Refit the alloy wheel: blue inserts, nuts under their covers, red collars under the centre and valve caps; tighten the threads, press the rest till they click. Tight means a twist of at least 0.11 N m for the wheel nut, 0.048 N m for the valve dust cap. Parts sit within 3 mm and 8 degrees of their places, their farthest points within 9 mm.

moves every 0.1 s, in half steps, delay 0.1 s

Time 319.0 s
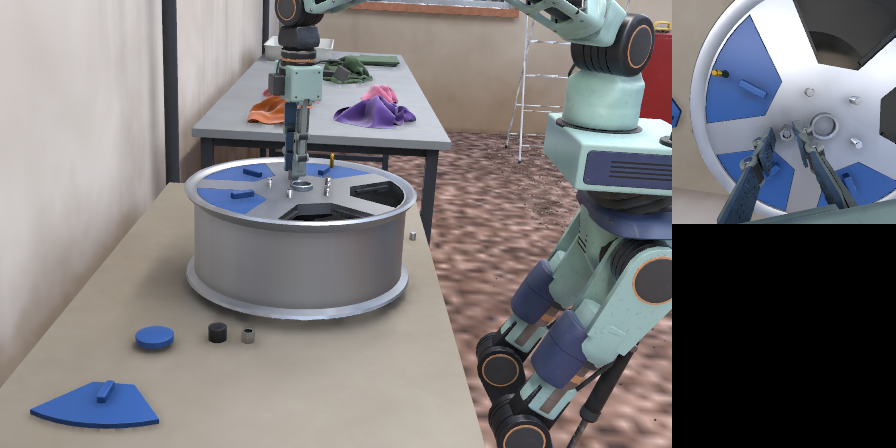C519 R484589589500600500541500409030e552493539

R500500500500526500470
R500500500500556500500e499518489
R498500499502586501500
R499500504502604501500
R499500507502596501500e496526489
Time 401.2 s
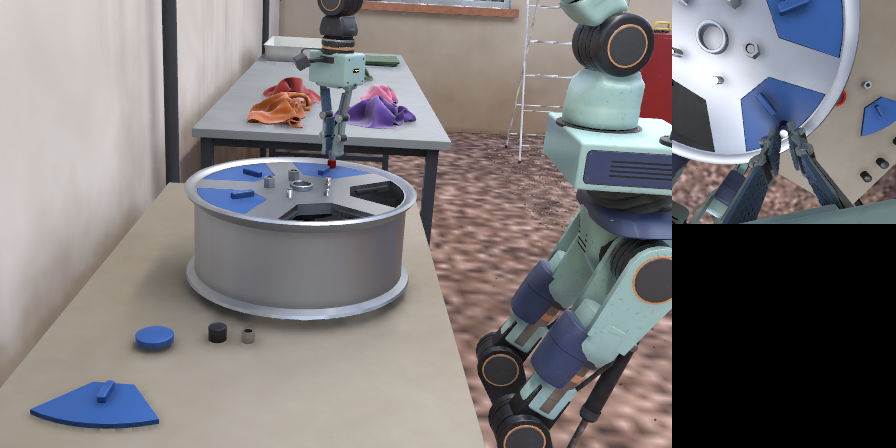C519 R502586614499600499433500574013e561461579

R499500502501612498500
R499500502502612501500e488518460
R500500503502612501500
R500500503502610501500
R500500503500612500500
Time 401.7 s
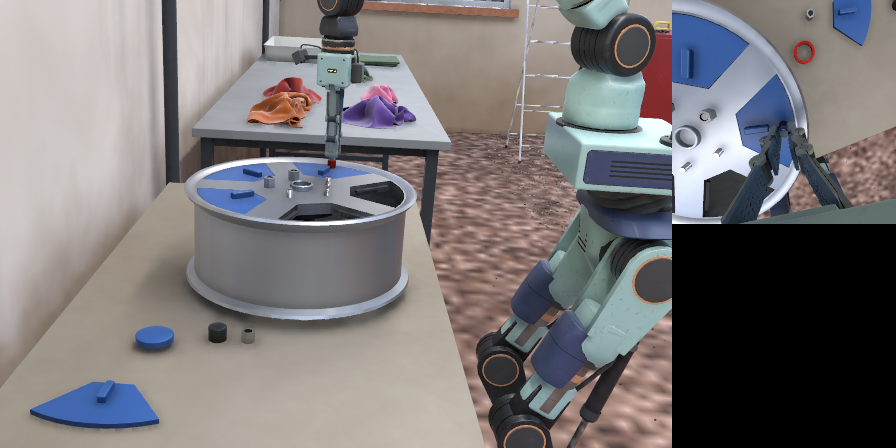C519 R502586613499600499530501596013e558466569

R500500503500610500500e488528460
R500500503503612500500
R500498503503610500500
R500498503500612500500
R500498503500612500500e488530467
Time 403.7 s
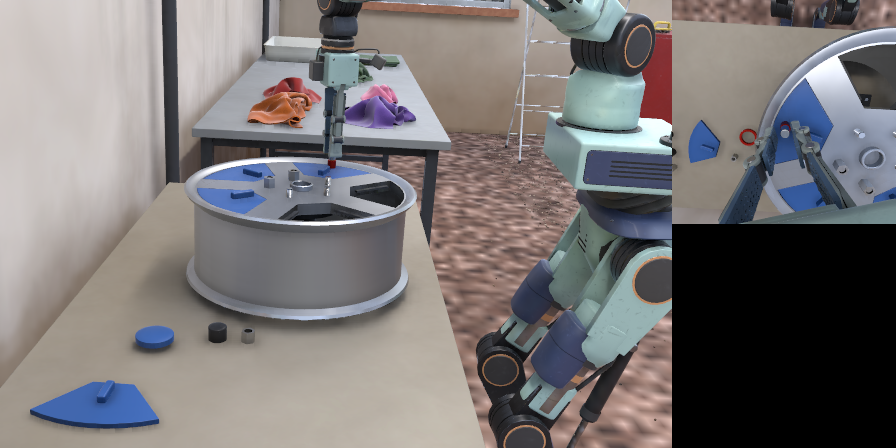C519 R502586614500600499538500407024e552484549

R500500500500390500500
R500500500498390499500
R500500500498388499500e508472529
R500500500500388500500
R500500500500388500500
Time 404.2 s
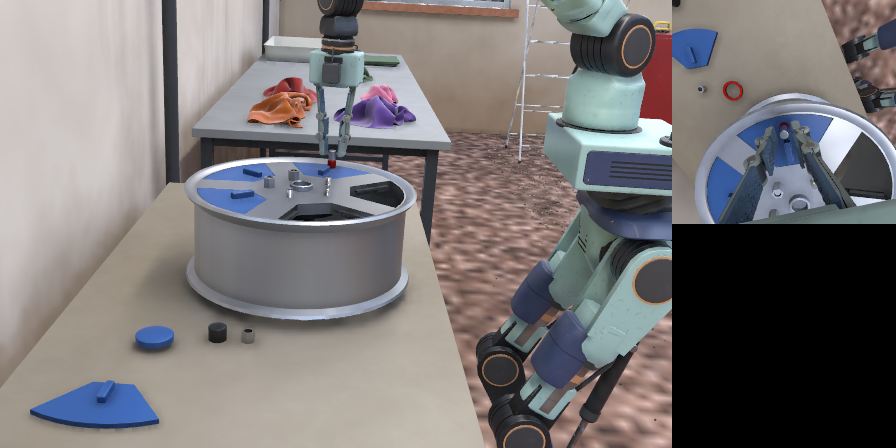C519 R502586614499600499597500475024e554475556

R500500500500388500500
R500500500500390500500e509476530
R500500500500390500500
R500500500500388500500
R499500502500388500500e511480534
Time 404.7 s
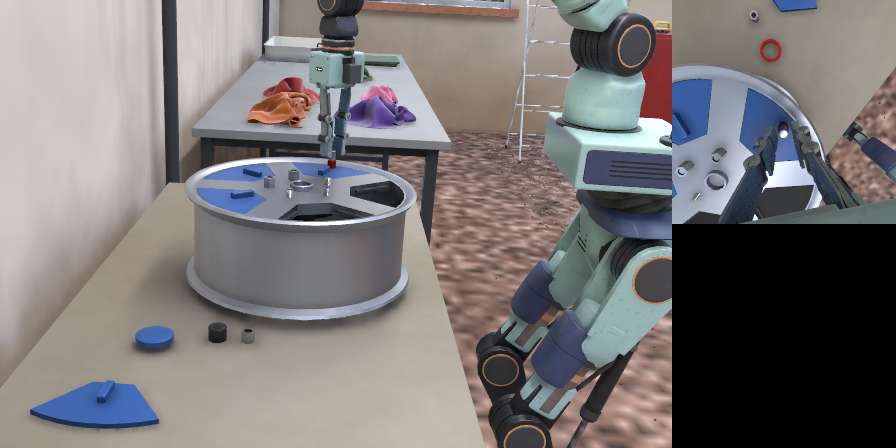C519 R502586613499600499570501571024e557468565

R500500500500390500500
R500500497500390500500
R500498500500390500500
R502500501501390498500e509488530
R500500500500390500500
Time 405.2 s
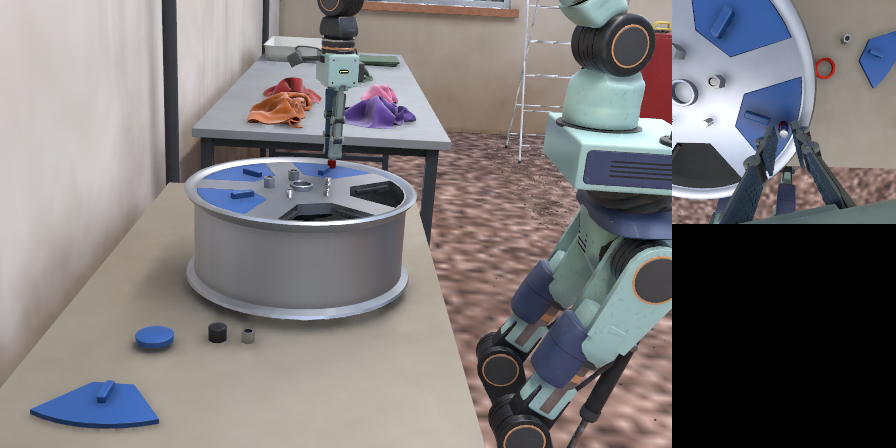C519 R502586614499600499464500593024e560463576

R498500499500390500500
R499498502500390500500e508490532
R500500500500390500500
R501502498500392500500
R500500500500414500500
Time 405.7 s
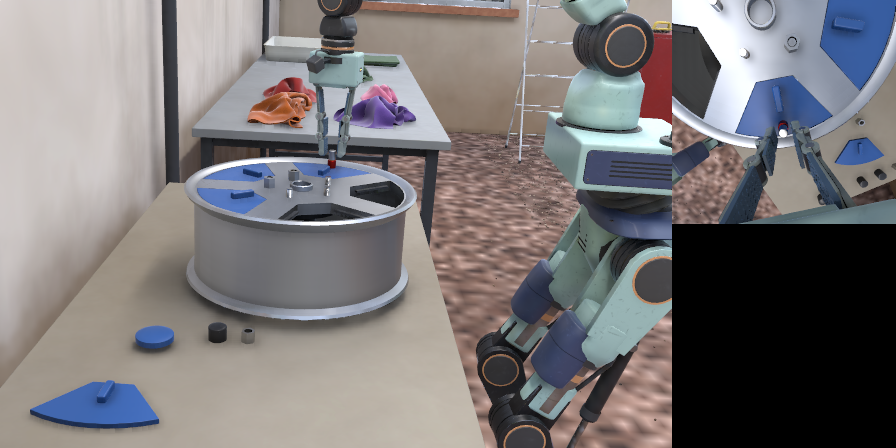C519 R502586614499600500403499525024e563460585

R500498500500438500500
R500500500500466500500
hold
hold
hold
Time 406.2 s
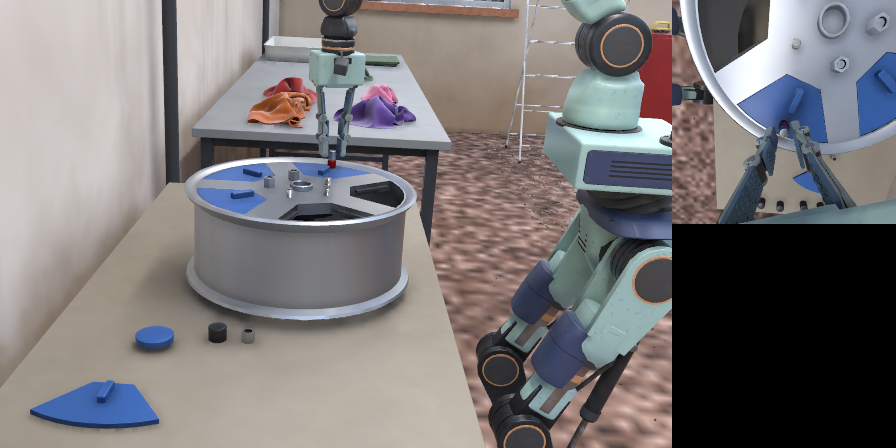C519 R502586614499600500406499466024e564459589

R500500500500524500476e496504486
R500500500500550500500
R500500497500580500500
R500500500500604500500
R500500500500616500500
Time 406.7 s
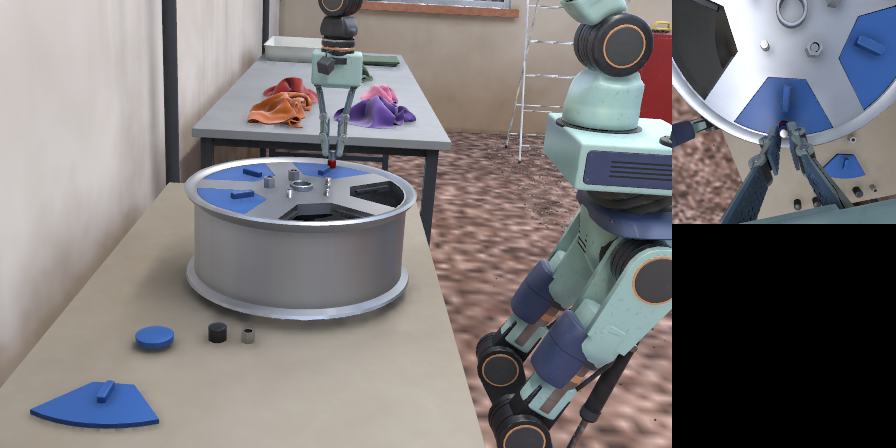C519 R502586614499600499401499512013e563459586

R500500500500618500500e488512460
R500500500500618500500
R499500502500618500500
R499500502500616500500e488518460
R499500502500616500500
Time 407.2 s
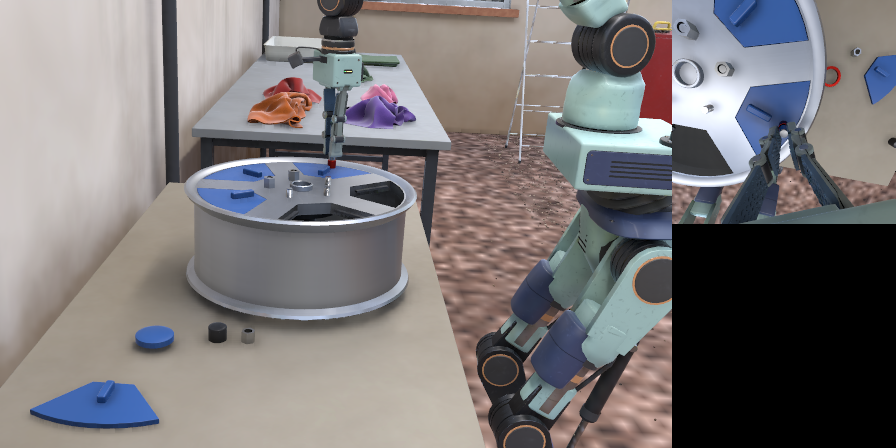C519 R502586614499600499456501590013e560462576

R499500502502620501500
R500500503502618501500
R500500503500620500500e487524459
R500500503500618500500
R500498503502618501500
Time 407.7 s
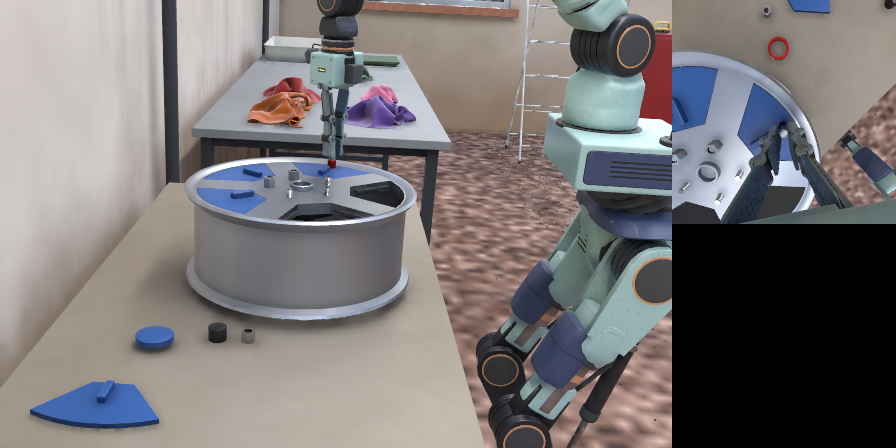C519 R502586613500600499569501572013e557468566

R500498503502618501500e487530462
R500498503500618500500
R500498503503618500500
R500498503503618500500
R500498503502618501500e489536466
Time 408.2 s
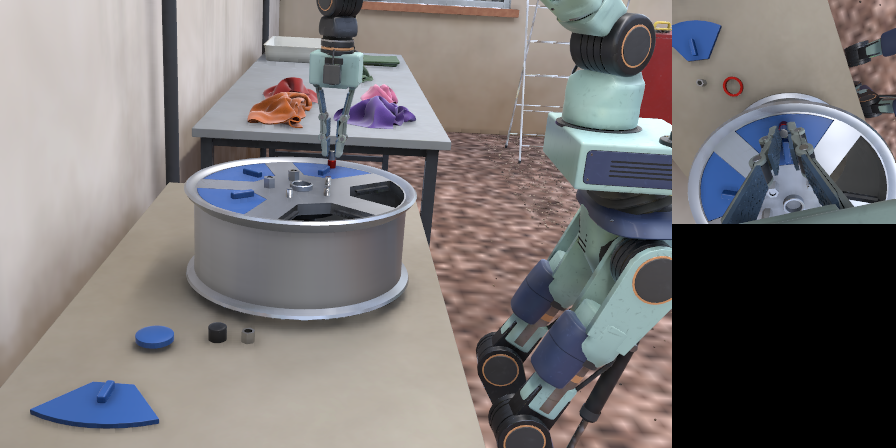C519 R502586613500600499598500481013e554476556

R500498503502620501500
R500498503503614500500
R500498503502598501500
R500498503502576501500e495524481
R502498501500554500500
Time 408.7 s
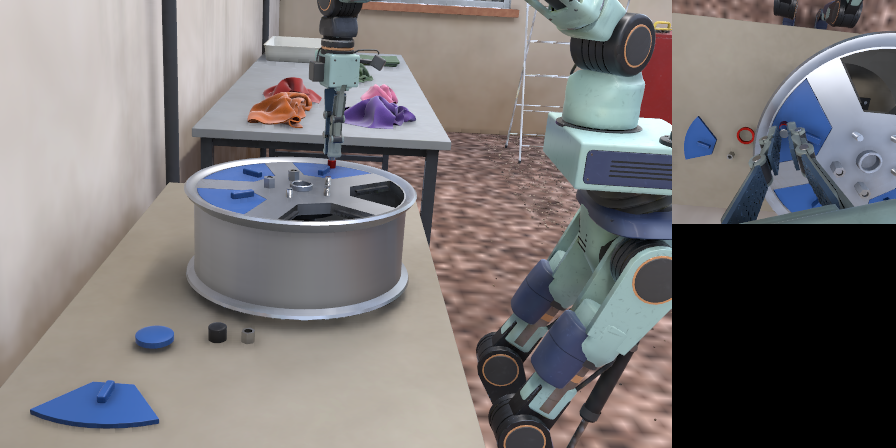C519 R502586613499600499528499404013e551484549

R502498501500538500500
R502498501500520500500
hold
hold
R500498503500518500500
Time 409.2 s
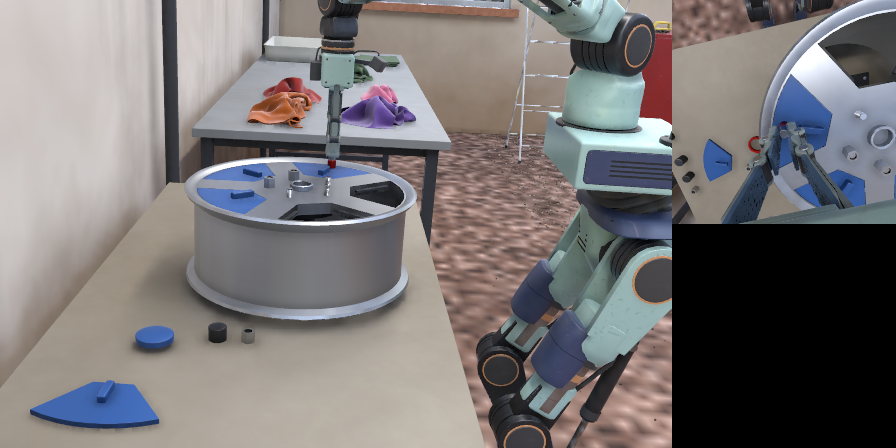C519 R502586613499600499505499400012e551487547

R500498503500534500500
R499498502503538500500
R499498502503534500500
R500498503502522501500
hold
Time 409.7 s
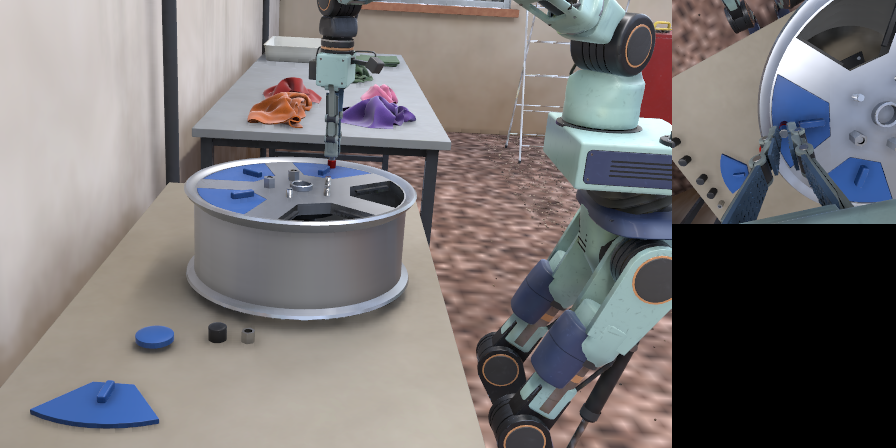C519 R502586613500600499479499402013e550489546

hold
R502498501500502500527
hold
hold
R500502500
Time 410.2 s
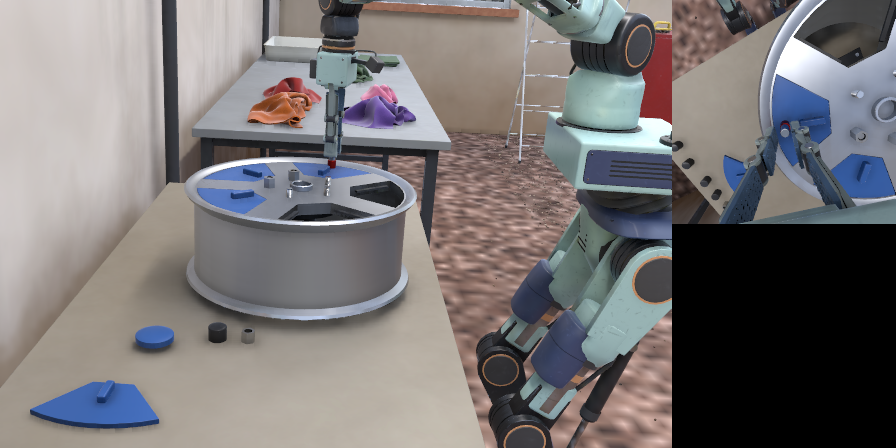C519 R502586614499600499476499403029e550488546

hold
hold
R498498499
R498486499e504500495
R500474500
R501468498
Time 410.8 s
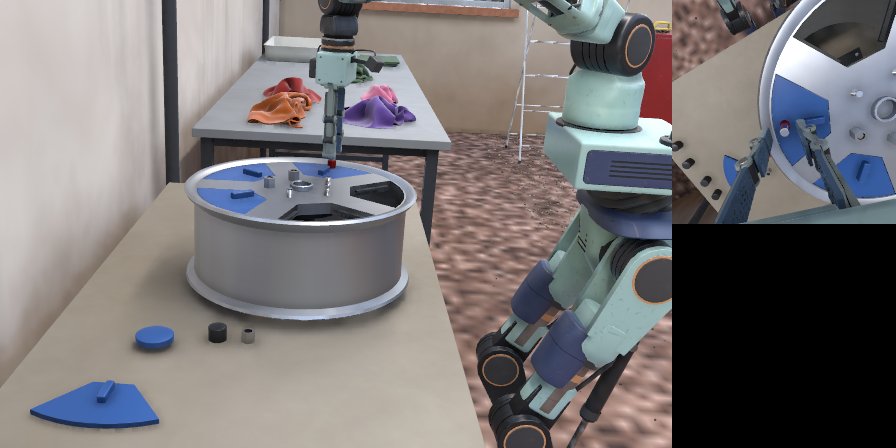C519 R501585613499600499476499403040e551489546

R501470498
R500482500
hold
hold
R500500500
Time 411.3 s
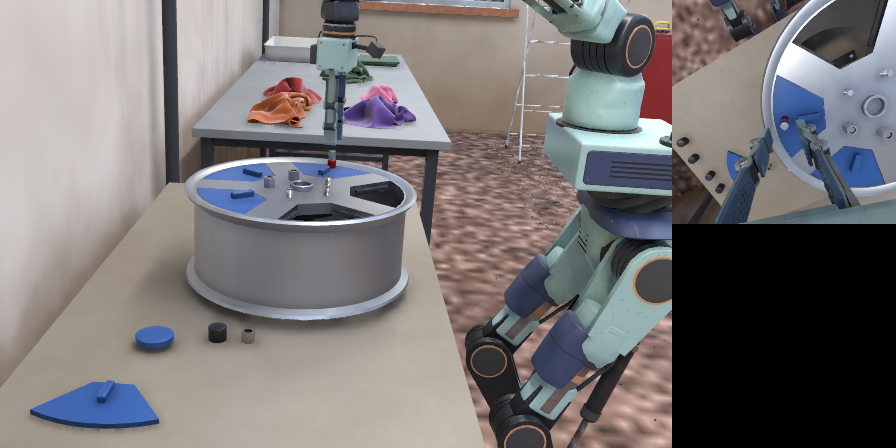C519 R502579613499600499477499403040e552486545

hold
B504496501
B510490502
B518483504
B524477506
B529471507
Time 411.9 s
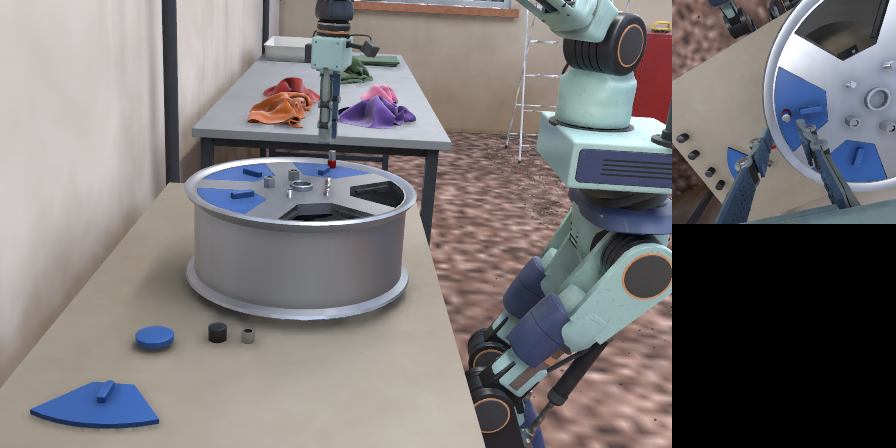C519 R498579617499600499477499403040e549486549

B532468508
B534467508
B533468508
B531470507
B528472507
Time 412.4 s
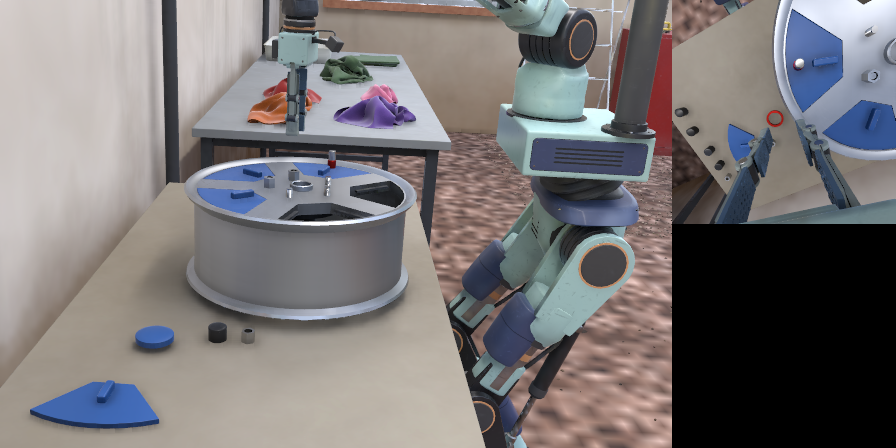C519 R481579631499600499480499402040e534486565

B523477506
B517483504
B510491502
hold
hold
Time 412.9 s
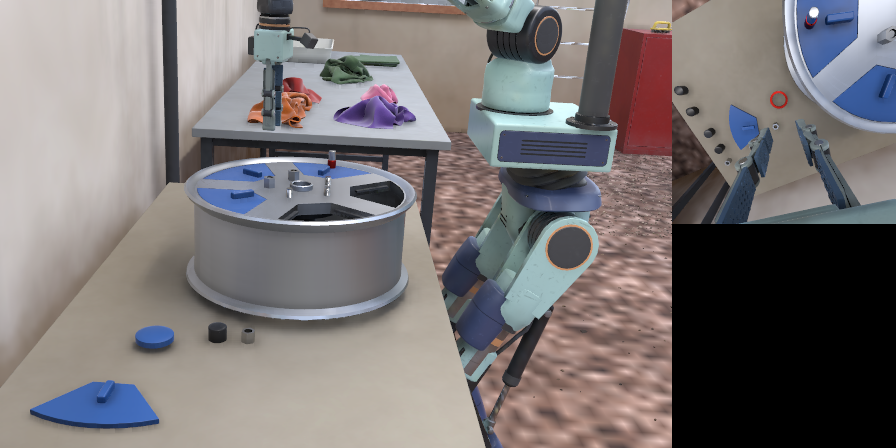C519 R469579640499600499482499402040e524486575

hold
hold
hold
R498506512500486500494
R497512523500466500500
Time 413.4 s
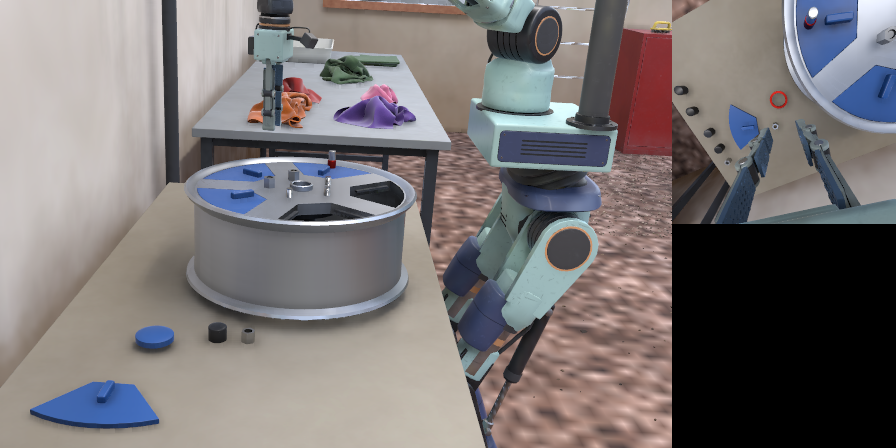C519 R470579640499600499483499401040e524486575

R495518535500438500500
R496524537500412500500e483492540
R496526537500400500500e484492543
R495528535501396498500e485490544
R495526535501398498500e487490546
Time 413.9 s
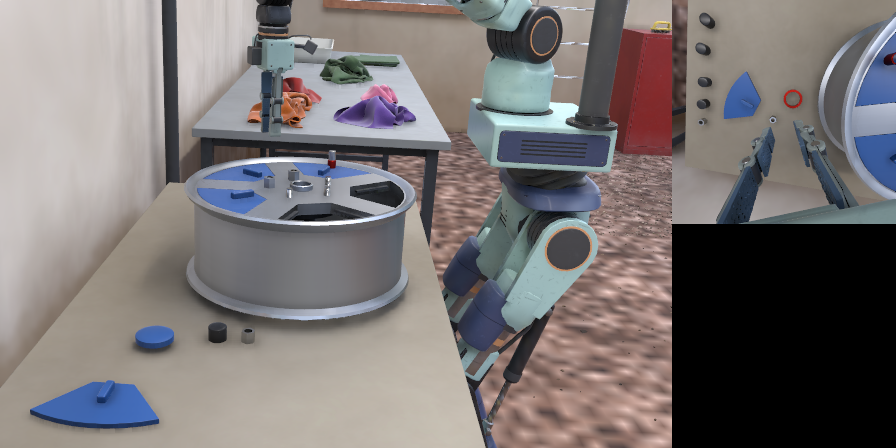C519 R468585649499600499551499414034e520484584

R497528536500396500500e488492547
R497528536500398500500e490492548
R495526535500396500500e490492548
R495528535500396500500e489494550
R495530535500396500500e490498551
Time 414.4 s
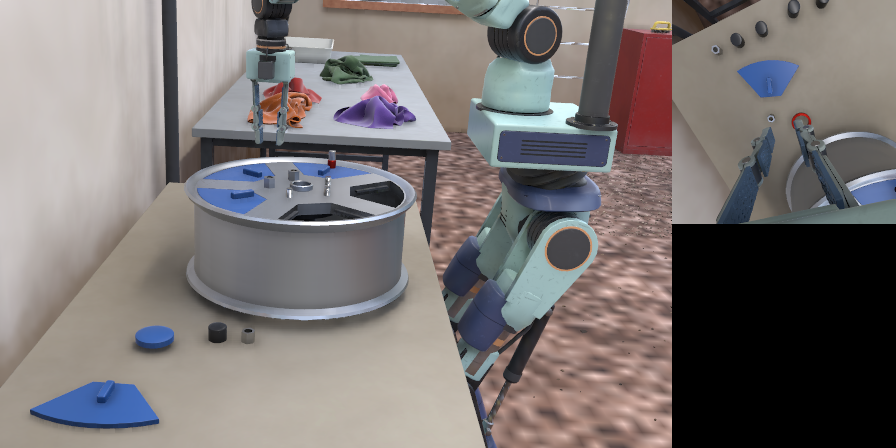C519 R467593659500600499600500494034e516482597

R495530535500396500500e492500552
R496530530500398500500e493500551
R496532530500396500500e493502551
R498532529500398500500e493504551
R496536527500398500500e494506552
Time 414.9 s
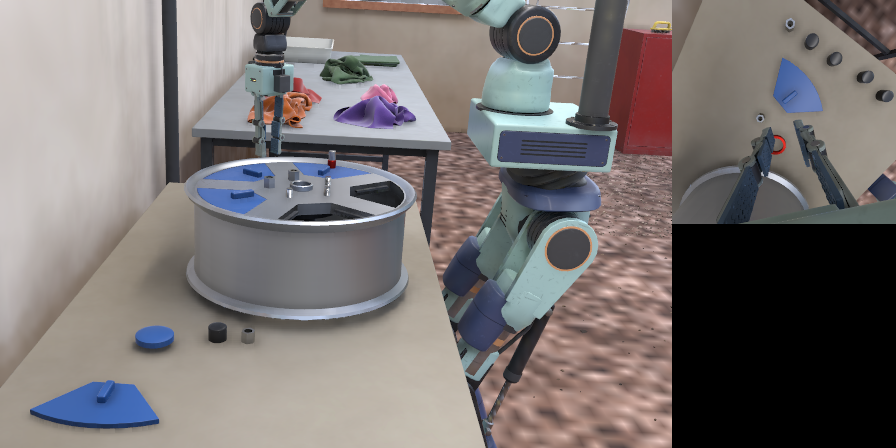C519 R466600667500600500568501573034e514482611

R496536525500396500500e494508552
R497538523500396500500e496510550
R498540522500396500500e499510550
R499542517500398500500e498514547
R499542514500396500500
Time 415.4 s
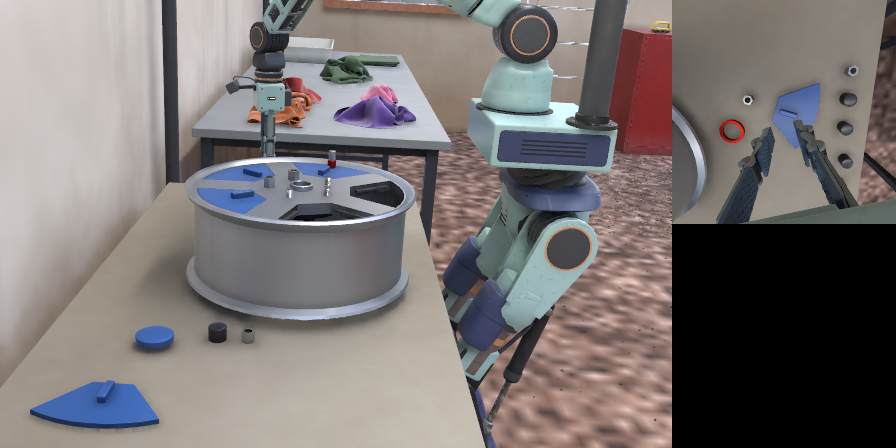C519 R465612674500600500469500595034e512485625

R498542512498396499500
R498544509500402500500
R499546504500422500500
R500544500500448500500
R500528500500472500500
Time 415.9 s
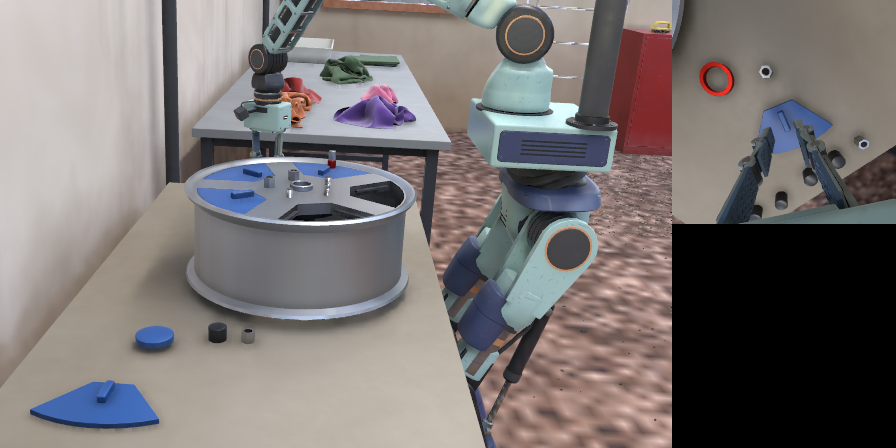C519 R465624677500600500408500540034e512490638

R500510500
hold
hold
R500518500e494512498
R500534500e490524500
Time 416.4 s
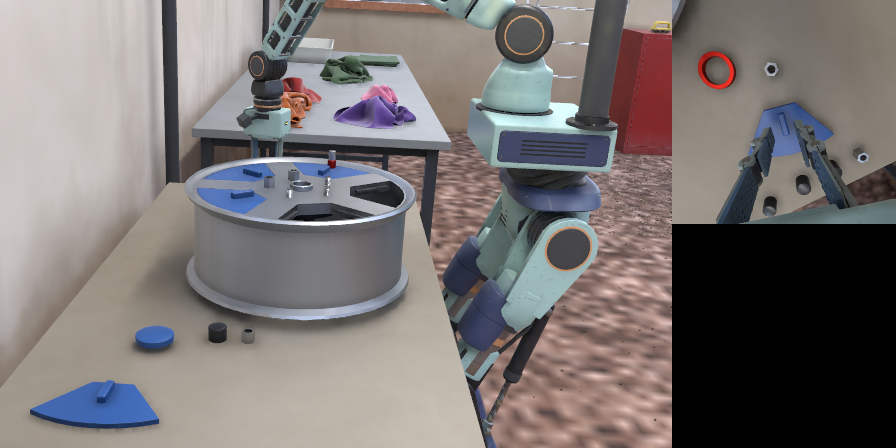C519 R465626677500600500406500533034e511492640

R501538498e490526503
R500528500e493520505
R500518500e496514505
R500512500e498508503
R500506500e499504502
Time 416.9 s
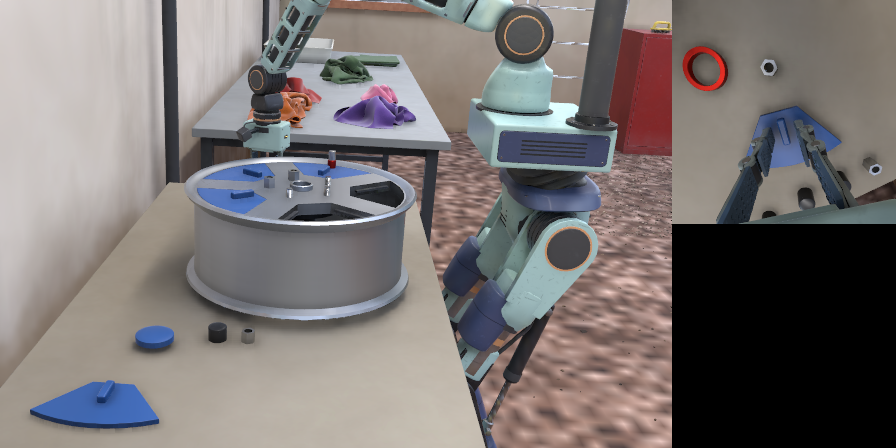C519 R465634677500600500406500534034e509498640

hold
hold
hold
R500500500500500500466
hold
hold
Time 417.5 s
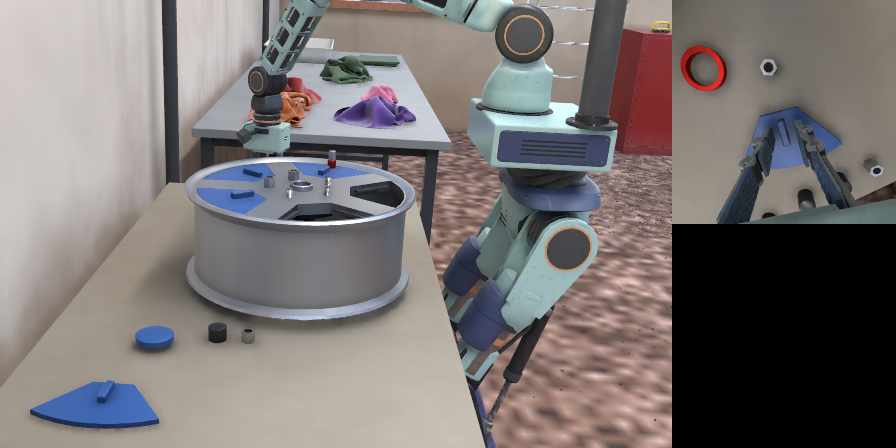C519 R465635677500600500406500534028e509498641

hold
hold
hold
hold
hold
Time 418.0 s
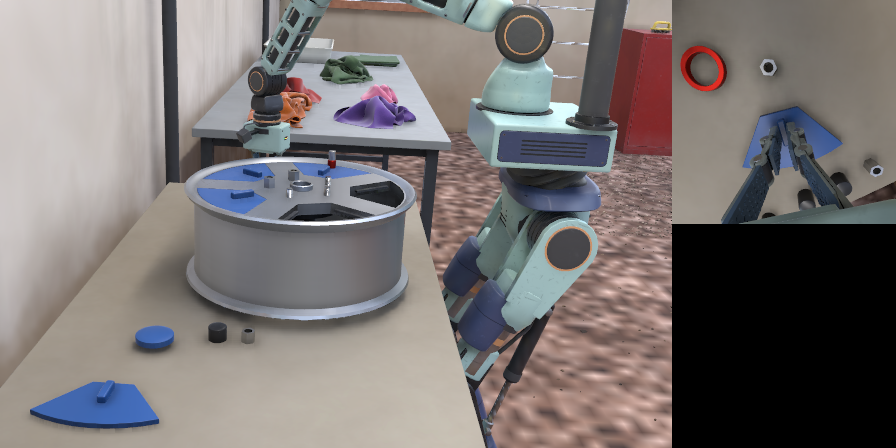C519 R465635677500600500406500534011e509498641

R500486500
R500462500
R500430500500506500500
R501398498500516500500
R505384491500524500500e530424462
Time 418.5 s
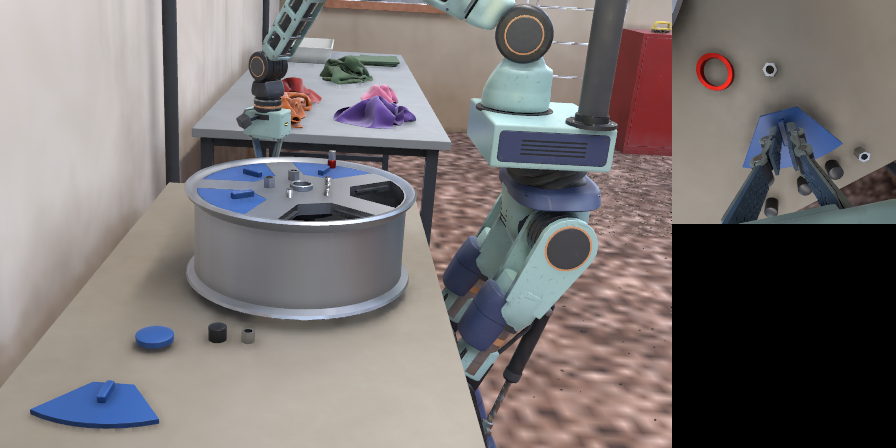C519 R465624677500600500407500537011e511492639

R509378482500528500500e535422453
R515380468498532499500e541422448
R523386455498532499500
R530400440501532498500
R539412426501532498500
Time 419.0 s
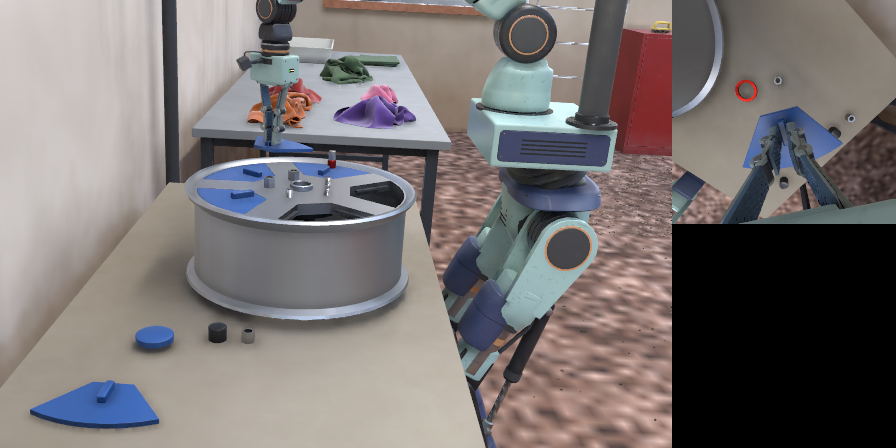C519 R469592668499600500420499561011e522470627

R545426411500532497500
R550442402498530499500
R552458393498532499500
R554470390500532497500e569462442
R553482392500530497500e565468450
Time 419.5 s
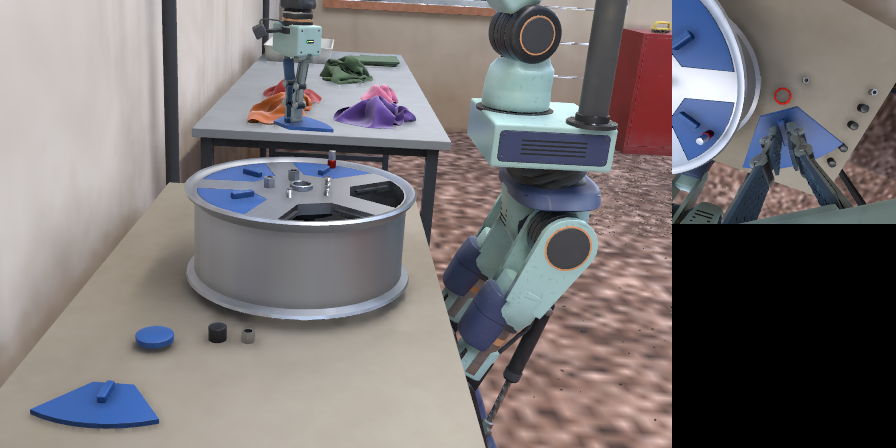C519 R481576646498600500440499580011e542453611

R554490387498532499500e566472458
R556496388498532499500
R557500387498532499500
R556502388500532500500
R554504390500532500500
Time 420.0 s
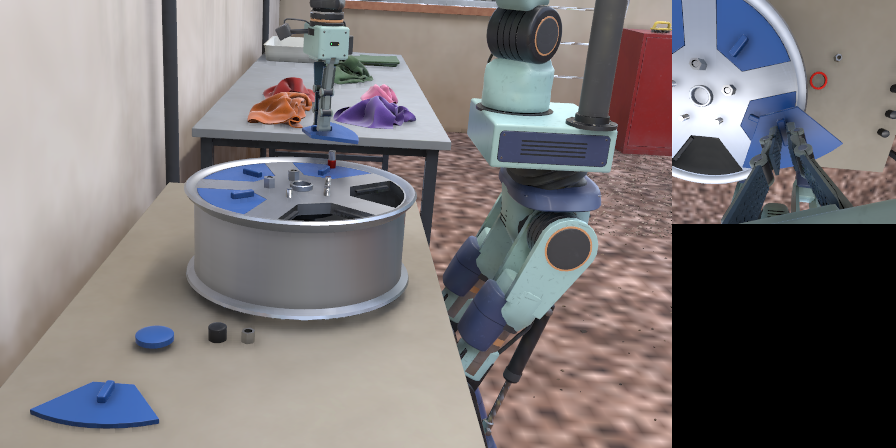C519 R498574612499600500468500595011e560445600

R556508388498532499500
R554510390498530499500
R555516393497530500500
R551524400497526500500
R538532423498518499500e509510456
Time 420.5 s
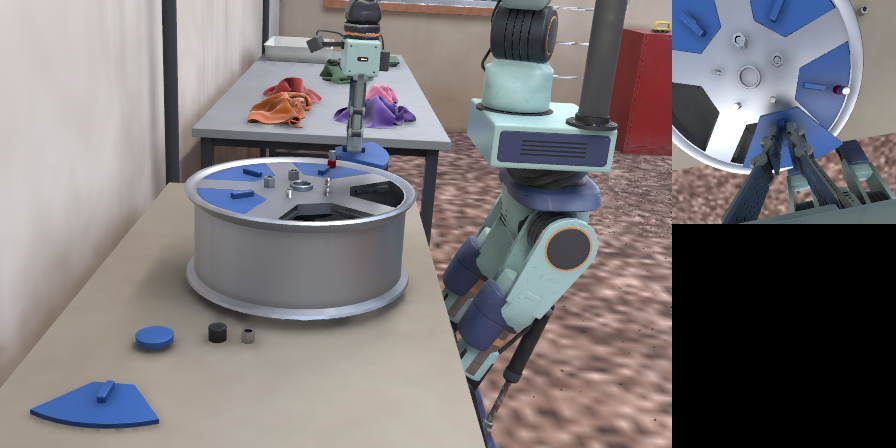C519 R513577582499600500496500600011e572443594

R521536455498510499500
R508528481
R501514496
hold
hold
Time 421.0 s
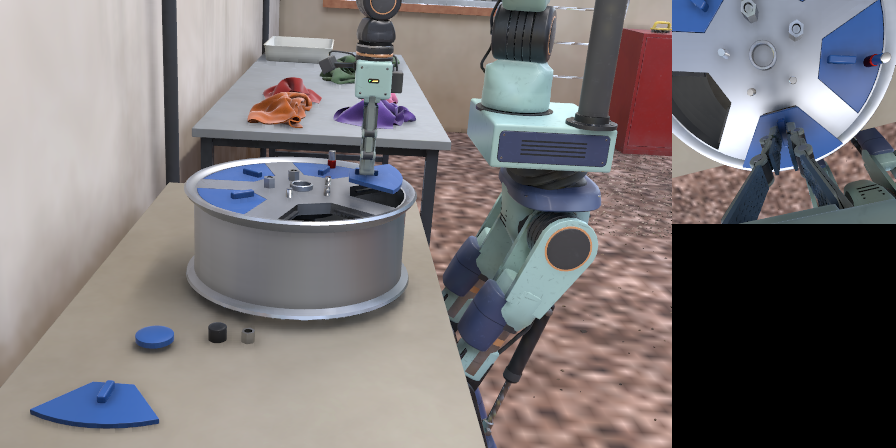C519 R517584574500600500503500600011e572446586

R504510498
R507522498
R504522498
R503516500500502500500
R500512500
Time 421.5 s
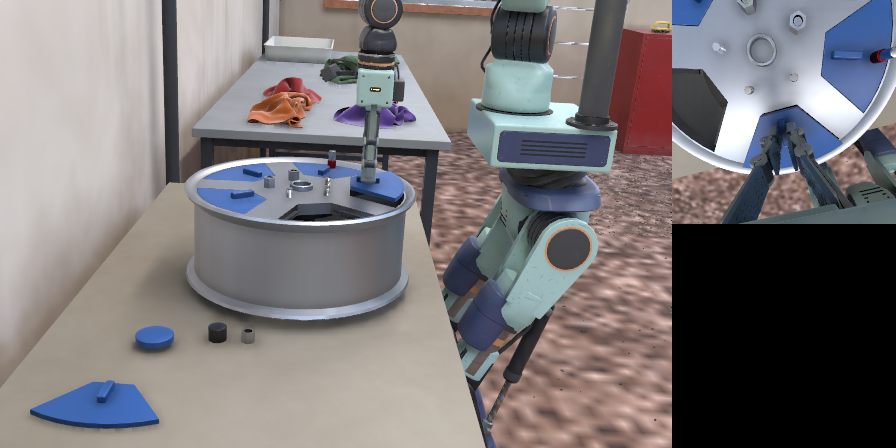C519 R518587573500600500503500600011e570447584

R500512500
R500514500
R502516501
R500516500
R498514499
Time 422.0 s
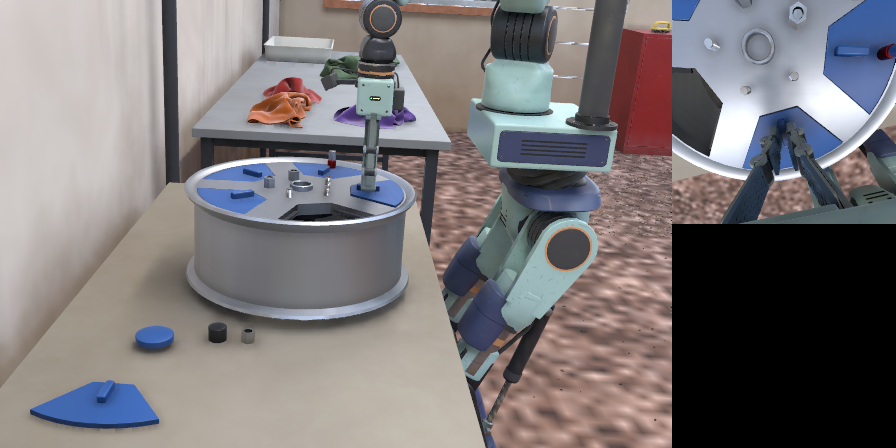C519 R518592573500600500504500600011e567449582

R498516499
R498522499
R500528500
R500532500
hold
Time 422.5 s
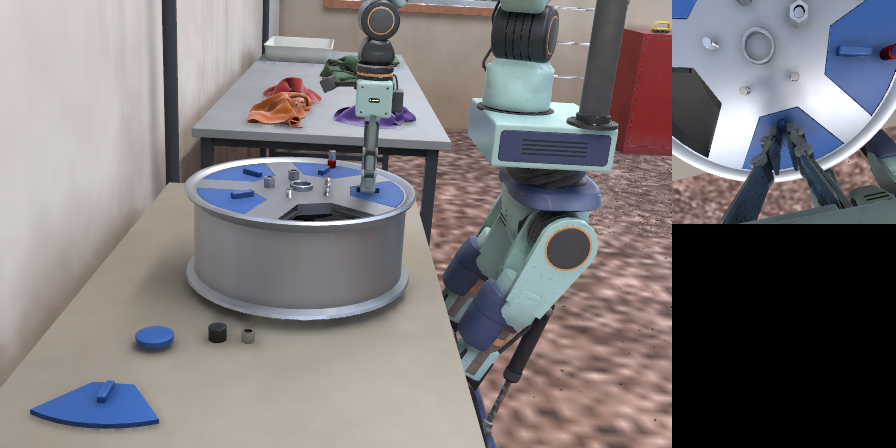C519 R518592573500600499503501600011e566449581

hold
R498522499
R498512499
R498502499
R498496499
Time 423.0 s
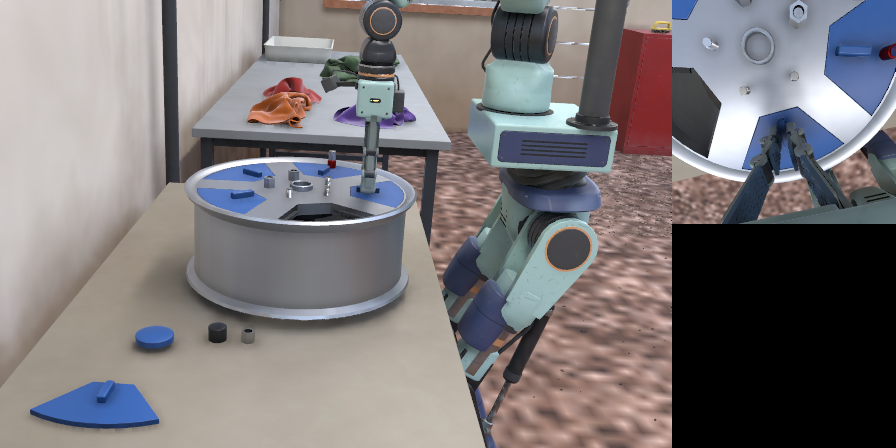C519 R518592573499600499503501600011e566449582

R498494499
hold
hold
R498494499500500500525
hold
hold
